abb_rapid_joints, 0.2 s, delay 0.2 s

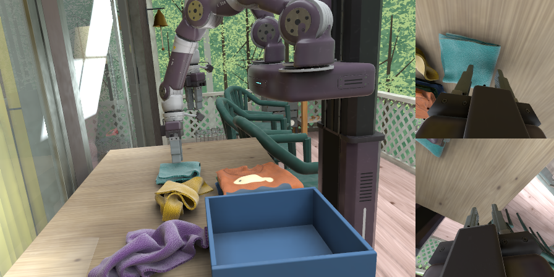R joints 12 17 29 121 0 14 -57, 329 -246 183, -1 0 -100, 71 -71 -1, 32. L joints -39 53 36 63 -16 36 48, 407 -43 44, 0 21 -98, -7 -98 -21, 51. Torso joints 800. Base. Camera 358 971 373, -5 -96 -26, -99 8 -8
T_ROB_R: MoveAbsJ [12.0,16.7,29.1,121.4,0.2,13.6,-57.0], vmax, fine, tool0;
T_ROB_R: g_MoveTo 32.3;
T_ROB_L: MoveAbsJ [-38.8,53.4,35.9,63.1,-16.2,36.2,48.4], vmax, fine, tool0;
T_ROB_L: g_MoveTo 51.0;
Set_torso [800.1];
Set_base [0.0,0.0,0.0];

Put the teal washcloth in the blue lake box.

T_ROB_L: MoveAbsJ [-38.8,56.1,35.7,61.2,-16.5,35.4,48.8], vmax, fine, tool0;
Set_base [0.0,-0.1,0.0];
